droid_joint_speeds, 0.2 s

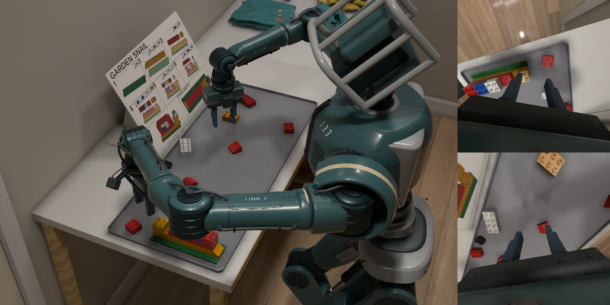R joints 88 60 -95 106 -93 84 -78, 442 -287 101, 0 0 -100, -83 -56 0, 46. L joints 91 22 -98 74 93 -84 103, 545 109 110, -1 1 -100, 78 -62 -1, 46. Torso joints 356. Base. Camera 73 1073 1188, 19 -73 -65, -97 -25 -1

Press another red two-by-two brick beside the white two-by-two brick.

[-0.10, 0.36, 0.00, -0.25, -0.01, -0.09, -1.76, 0.59, -0.28, -0.40, -0.01, -0.95, -0.09, 0.16, 0.09, 0.58, -0.001, 0.000, 0.000, 0.00]
